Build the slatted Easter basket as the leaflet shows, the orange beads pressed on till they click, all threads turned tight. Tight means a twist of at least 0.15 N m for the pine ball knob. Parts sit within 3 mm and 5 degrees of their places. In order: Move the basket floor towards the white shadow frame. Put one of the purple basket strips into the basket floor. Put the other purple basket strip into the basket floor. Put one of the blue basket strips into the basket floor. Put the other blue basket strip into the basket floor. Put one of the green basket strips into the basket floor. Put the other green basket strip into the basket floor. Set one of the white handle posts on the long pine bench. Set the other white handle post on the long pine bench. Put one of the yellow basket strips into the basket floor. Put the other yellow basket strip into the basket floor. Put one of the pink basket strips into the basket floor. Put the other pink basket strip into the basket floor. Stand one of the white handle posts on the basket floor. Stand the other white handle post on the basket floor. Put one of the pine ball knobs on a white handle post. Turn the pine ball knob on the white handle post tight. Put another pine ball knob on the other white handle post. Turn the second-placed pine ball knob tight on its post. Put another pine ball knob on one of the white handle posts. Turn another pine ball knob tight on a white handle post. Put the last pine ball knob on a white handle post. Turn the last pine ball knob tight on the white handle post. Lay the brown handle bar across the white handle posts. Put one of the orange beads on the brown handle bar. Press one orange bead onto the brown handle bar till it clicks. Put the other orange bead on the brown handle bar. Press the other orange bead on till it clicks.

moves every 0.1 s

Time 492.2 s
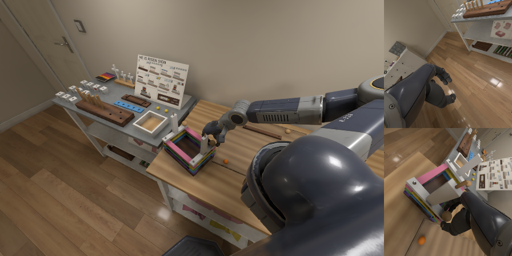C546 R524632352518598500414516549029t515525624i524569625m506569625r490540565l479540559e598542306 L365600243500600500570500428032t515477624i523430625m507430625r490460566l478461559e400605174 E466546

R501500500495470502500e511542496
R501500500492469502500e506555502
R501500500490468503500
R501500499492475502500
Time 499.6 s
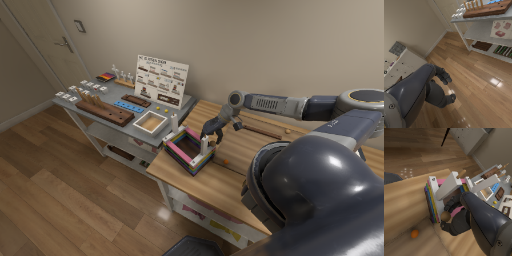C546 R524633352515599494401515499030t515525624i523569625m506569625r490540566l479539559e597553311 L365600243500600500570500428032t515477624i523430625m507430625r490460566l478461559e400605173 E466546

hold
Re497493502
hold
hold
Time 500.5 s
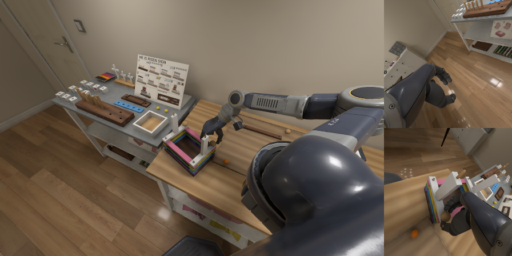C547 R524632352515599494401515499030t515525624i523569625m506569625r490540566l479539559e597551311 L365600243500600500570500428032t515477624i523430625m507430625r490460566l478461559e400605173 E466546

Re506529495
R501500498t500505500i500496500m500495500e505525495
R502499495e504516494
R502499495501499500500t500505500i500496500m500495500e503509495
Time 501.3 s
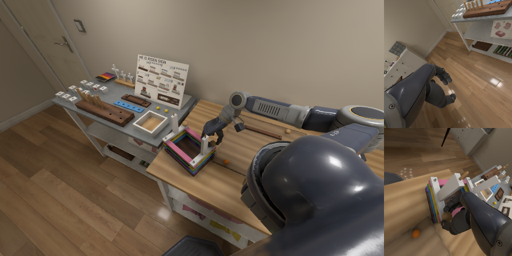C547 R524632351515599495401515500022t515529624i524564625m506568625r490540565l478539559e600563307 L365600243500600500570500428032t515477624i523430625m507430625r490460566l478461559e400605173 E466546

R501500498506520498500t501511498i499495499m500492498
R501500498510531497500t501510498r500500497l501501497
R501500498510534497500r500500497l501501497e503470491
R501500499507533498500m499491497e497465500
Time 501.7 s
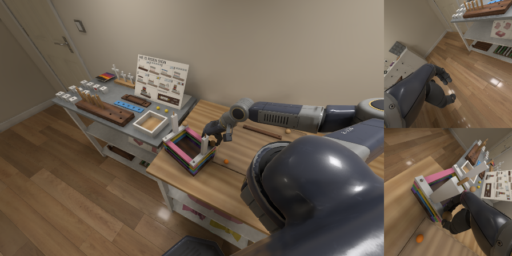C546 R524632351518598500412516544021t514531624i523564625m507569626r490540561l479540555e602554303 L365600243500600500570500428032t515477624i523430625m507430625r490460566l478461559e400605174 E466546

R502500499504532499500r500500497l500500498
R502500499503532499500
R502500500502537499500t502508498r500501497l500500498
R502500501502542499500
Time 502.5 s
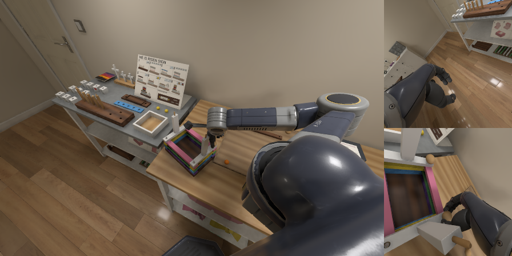C547 R524632351509598483519515597021t516530624i524565625m507568626r490541557l478541551e592560318 L365600243500600500570500428032t515477624i523430625m507430625r490460566l478461559e400605173 E466546

R504500500500555498500t499505498i500497499m499493497r499501499l500501499e468520530
R504500499500555498500t499505499m499493498e469507527
R504500499499554499500t499506498r499501499e469482525
R504499499499554499500r500501500e471468520
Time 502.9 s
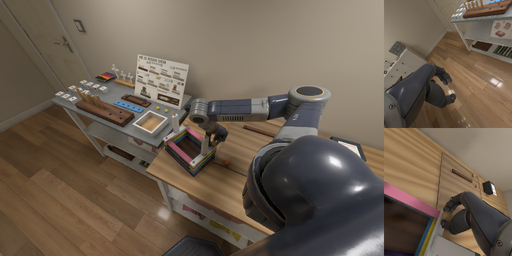C547 R524633351494598481585515551022t516529624i524564625m506567626r490542556l478542551e579562329 L365600243500600500570500428032t515477624i523430625m507430625r490460566l478461559e400605173 E466546

R503500498500554499500t499508498e474471515
R502500498500554499500t498510497i499496499m500493497r500501500e483483509
R502499498499542500500e488488505
R501499498499520500500t499510498
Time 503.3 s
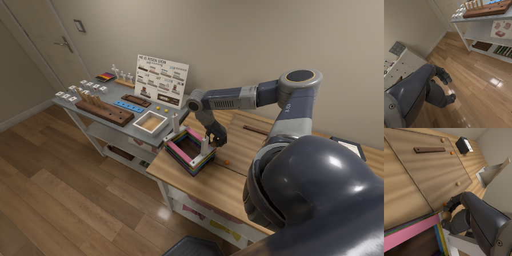C547 R525633352484598488598514486021t515529624i524564625m506567625r490543556l478542551e571552333 L365600243500600500570500428032t515477624i523430625m507430625r490460566l478461559e400605173 E466546

R500499499500505500500t500508499i499497500
Rt500506499i499499500m500494498
Rt500507498i499498499
R500500498t500504499i500499499m500496499
R501500497t500500499i500499500m500499500
Rt500498500i500501500m500501500
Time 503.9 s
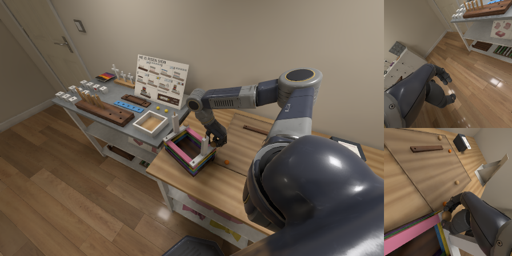C547 R525633352484598489598514485023t515529624i524565625m507568626r490543556l478542551e571552333 L365600243500600500570500428032t515477624i523430625m507430625r490460566l478461559e400605173 E466546

R501500496t500497500i500503500m500503500
R502500496t500497500i500504500m500504500
R502500497500499500500m500502500
R502500498
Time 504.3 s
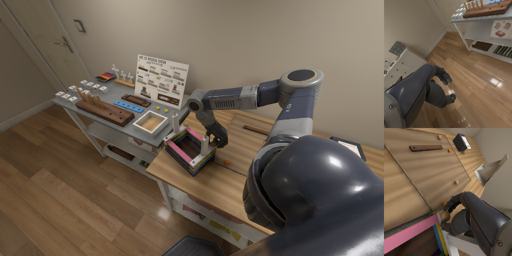C547 R525633351484598488598514486030t515525624i524568625m507571626r490543556l478542551e572552333 L365600243500600500570500428032t515477624i523430625m507430625r490460566l478461559e400605173 E466546

hold
R500499499500488500500
R499499500501466501500t499500500e498488499
R499499500501451501500
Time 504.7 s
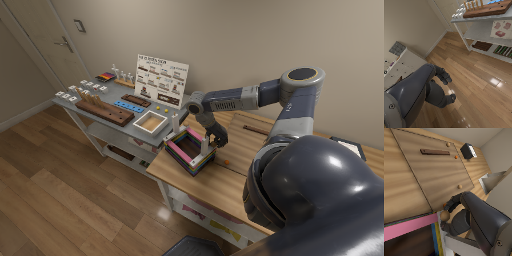C547 R525633350486598486599514500031t515524624i524569625m507571626r490543556l478542551e572549333 L365600243500600500570500428032t515477624i523430625m507430625r490460566l478461559e400605173 E466546

R499499499501447500500r500500503l500499501e506485494
R499500498500446500500t500499500i500501500r500500504l501498505e515495490
R499500499500446500500r500498506l500499504
R499499499501446500500l500500503
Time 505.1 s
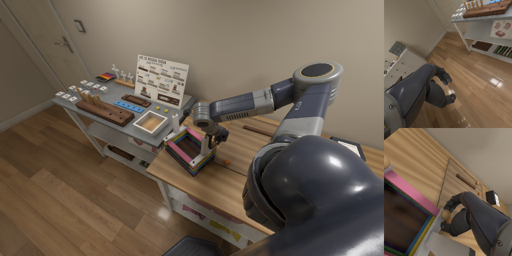C546 R525633350502598480560515579032t514524624i524570625m507571626r490542560l478540554e578546328 L365600243500600500570500428032t515477624i523430625m507430625r490460566l478461559e400605173 E466546

R500499498501446501500r500498503l500500502
R500500497500446501500l501499502e535498468
R500499497500446500500l501500501
R500499498500451501500l501500501
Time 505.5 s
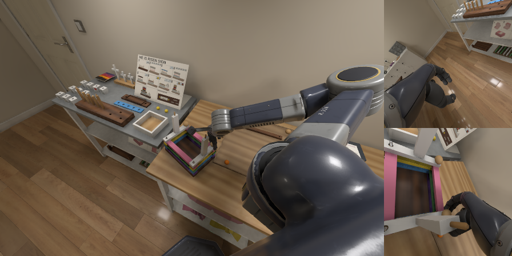C546 R525633350516598488483515597033t515523624i524571625m506572626r490540563l479539556e591543316 L365600243500600500570500428032t515477624i523430625m507430625r490460566l478461559e400605173 E466546

R499499498500458501500m500499499l500500501e519495474
R500500498500462501500e516501478
R501500498499466501500e511499484
R502500499498470502500e505498490
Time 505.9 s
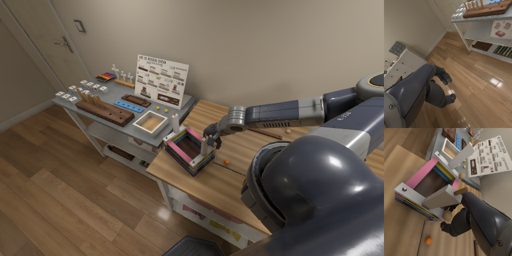C546 R525633350519598498431515571033t515523624i524570625m506571625r490540563l478539557e597541306 L365600243500600500570500428032t515477624i523430625m507430625r490460566l478461559e400605173 E466546

R502499500497472502500m500499500e503501494
R501499501497473501500m500498500
R501499501495471502500e511533496
R501500500492468503500m500499500e510553499
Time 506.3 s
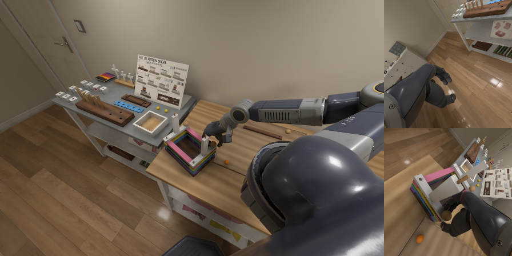C546 R525633350517598500408516535032t515523624i524571625m506570625r490540563l478539557e600547304 L365600243500600500570500428032t515477624i523430625m507430625r490460566l478461559e400605174 E466546

R501500500490466503500
R500500499491473502500m500501500
R500499497496487501500i500495499
Ri500494499
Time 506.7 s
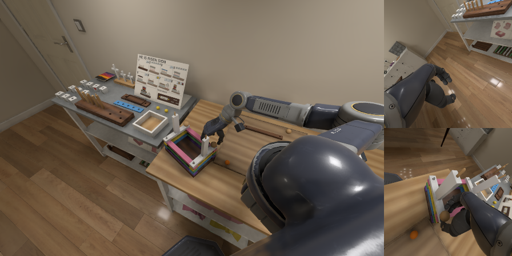C547 R525632350514599495401514499034t515523624i523573626m506570625r490540563l478539557e600560307 L365599243500600500570500428032t515477624i523430625m507430625r490460566l478461559e399604173 E466546

R502499496500499499500
Ri501493499
Ri501500500r500500501l500500501
Ri500502501r500500502
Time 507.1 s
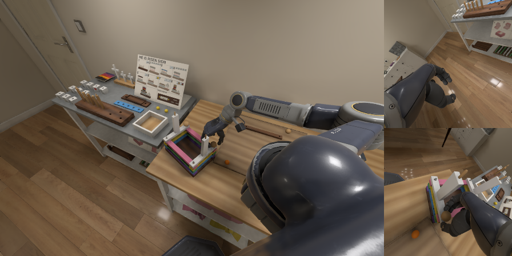C546 R525632350515599495401515498031t515523624i524567625m506571625r490540564l478539557e599560308 L365599243500600500570500428032t515477624i523430625m507430625r490460566l478461559e399604174 E466546

R500500499l500500501
R501500497l501500501
R502500495r500500501
R503500495i500501500
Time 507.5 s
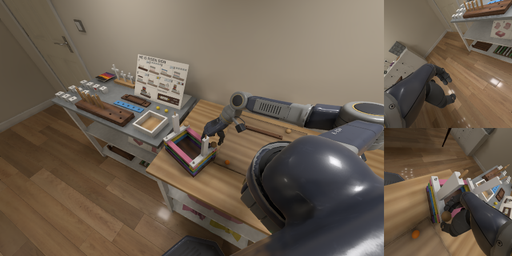C547 R525632350515599495401515498032t515523624i523569625m506571625r490540565l479539559e600560307 L365599243500600500570500428032t515477624i523430625m507430625r490460566l478461559e399604173 E466546

R502500496i500502500
hold
R501500498
hold
Ri501501500
Rm500499500
R500500500t500504500i500496500m501500500l500500501
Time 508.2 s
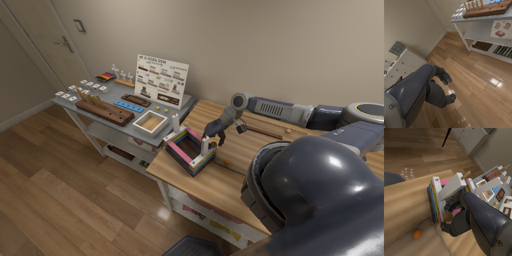C546 R525632348515599495401515498033t515523624i524571625m506571625r490540566l479539559e600559306 L365599243500600500570500428032t515477624i523430625m507430625r490460566l478461559e399604173 E466546

R500500501m501500500
R500500502500501500500i500495500m500501500
Rt500503500i500495500m499500500
Rt500503500i500495500
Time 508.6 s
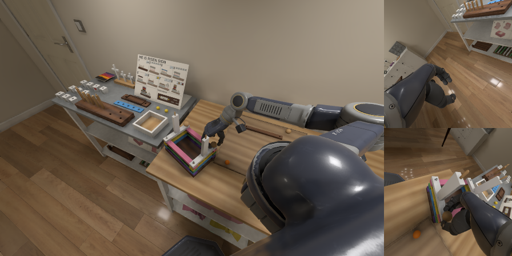C546 R525632349515599494401515498026t515527624i524566625m506571625r490540566l479539560e600560307 L365599243500600500570500428032t515477624i523430625m507430625r490460566l478461559e399604173 E466546

Rt500503500i499500500
Rt500501500i499498499m500499500
Rt501507498i499495498m500497499r500500498l500500498
R500500499503508499500t501512497i499492498m500494498r500500497
R500500499508522498500t501514496i499491498m500494498l501500497e506481488
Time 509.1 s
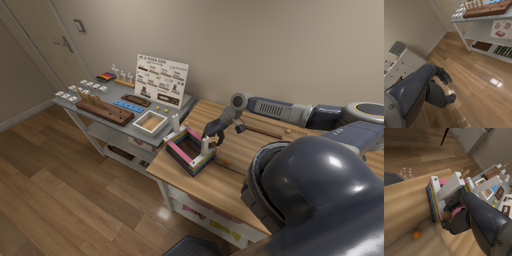C547 R525632349515599495401516503022t515529624i524564625m506569624r490540564l478539558e601559306 L365599243500600500570500428032t515477624i523430625m507430625r490460566l478461559e399604173 E466546

R501500498510529498500i499491498m500495499r500500497
R501500499509529498500t503514496m500495499r500500497l501501498
R501500499507528498500m500494498l501500498
R501500500505529498500m500493497r500500497l500500498e498487501
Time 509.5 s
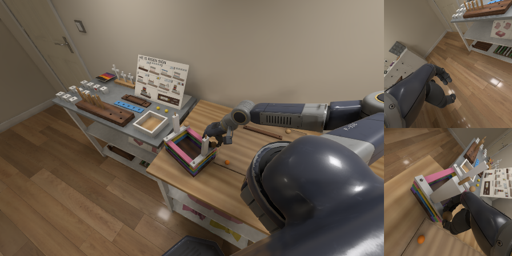C546 R525633349518598501413516546020t513531624i524563625m506569625r490540561l479540556e601547303 L365600243500600500570500428032t515477624i523430625m507430625r490460566l478461559e400605174 E466546

R501500500503531499500
R502500501502523500500i498494498r500501497l500500498
R502500501502511500500
R503500500501503499500t505512496r500501498l500501498
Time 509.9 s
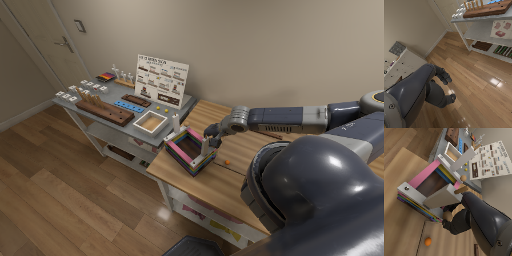C546 R525633349518598498432514572020t513531623i524563625m507569625r490541558l479540553e601549303 L365600243500600500570500428032t515477624i523430625m507430625r490460566l478461559e400605174 E466546

hold
Rt505511497
R503500501t502505499i499497499m500497499
Rt499500500i500501500m500501500r500500501l500499501
R503500502t498498500i500502500m500502500
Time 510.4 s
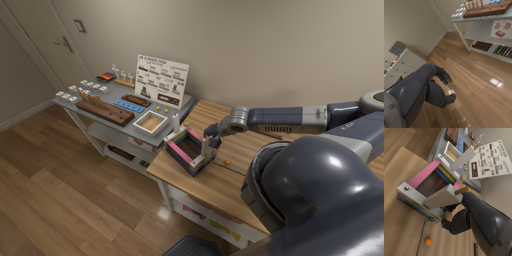C546 R525633349518598498432514572022t515531624i524564625m507570625r490541557l478540552e601549304 L365600243500600500570500428032t515477624i523430625m507430625r490460566l478461559e400605174 E466546

R502500502500500500500t498497500i500503500m500503500
Ri500502500
R500500501500499500500t499498500m500501500
Rm500497500
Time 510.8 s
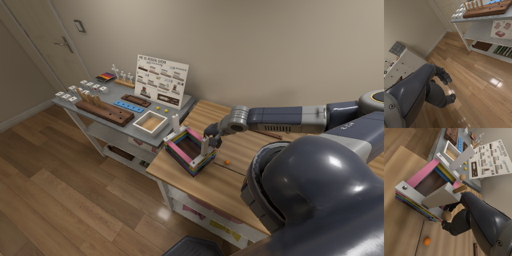C546 R525633350519598498432514572027t514528624i525567625m507573625r490541558l478540553e601549304 L365600243500600500570500428032t515477624i523430625m507430625r490460566l478461559e400605173 E466546

hold
R501499497499490500500
R502500496498478501500
R502499497499481501500t501498500i500502500r500500502l501500502
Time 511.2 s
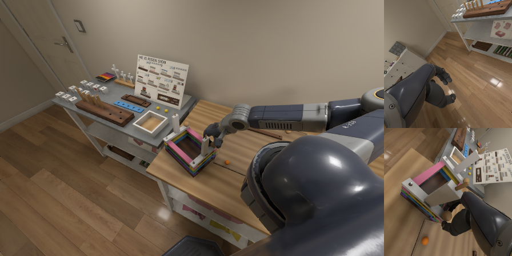C546 R525633349519598500421515559027t513527624i525567625m507570625r490541558l478540553e601547303 L365600243500600500570500428032t515477624i523430625m507430625r490460566l478461559e400605173 E466546

R501499499500492501500
Ri499502500r500499502
hold
hold
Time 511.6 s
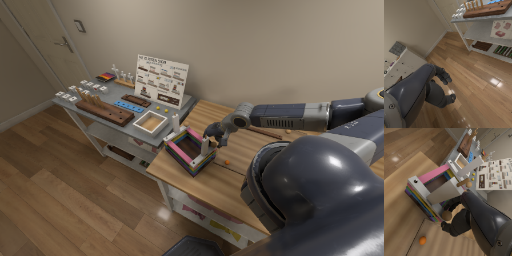C546 R525633349518598501417515553031t514525624i524570625m507571625r490540561l479540555e601546302 L365600243500600500570500428032t515477624i523430625m507430625r490460566l478461559e400605173 E466546

hold
R500499500t501503501i500496500m499500500r500500505l500499505
R499499501500499500500
Rt501503500i500496500
Rt500505500i500496500
Rt501500500i500495500
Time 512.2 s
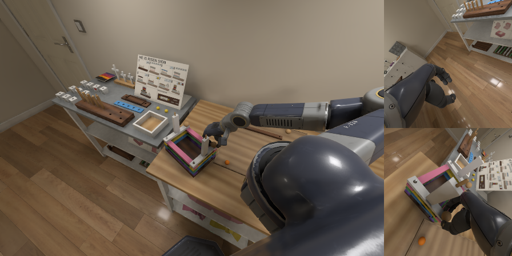C546 R525633350518598501416515553026t515528625i524566626m506571625r490540566l479539560e601546303 L365600243500600500570500428032t515477624i523430625m507430625r490460566l478461559e400605173 E466546

Rt500501500i500499500m500499500
Rt501507498i499497499m500497499r500500499l500501499
R501500499500503500500t501513496i499496498m500494498r500500497l501500497
R501500499500514500500t501514496i499494498m500494498e499504502
R500500499501525499500i499493498m500495499r500500497l501500497
